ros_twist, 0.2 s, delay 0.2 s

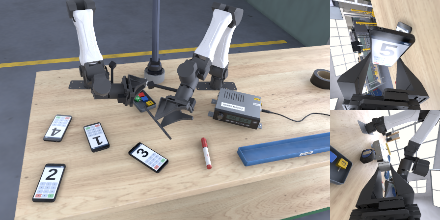R 242 -53 147, -20 97 -12, 10 14 99, 25. L 423 2 115, 76 -42 -49, -37 34 -86, 67. Camera 1097 -57 765, -74 8 -66, 6 100 6

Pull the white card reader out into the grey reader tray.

right_twist: {linear: {x: -0.007, y: -0.161, z: -0.050}, angular: {x: -0.47, y: -0.36, z: 0.21}}
right_gripper: {position: 0.015}
left_twist: {linear: {x: -0.038, y: -0.110, z: 0.002}, angular: {x: 0.65, y: 0.23, z: -0.18}}
left_gripper: {position: 0.057}
